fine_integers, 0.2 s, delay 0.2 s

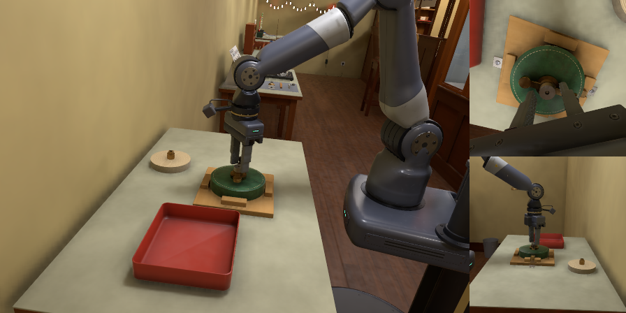R 459 162 83, 0 0 -100, 71 -70 0, 40. Base. Camera 277 889 440, 24 -88 -41, -95 -29 8
45857,16222,8325,-28974,-12133,-56,4037,0,0,0

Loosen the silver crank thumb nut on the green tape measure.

45862,16216,7916,-28975,-12134,-81,4037,-2,-1,0
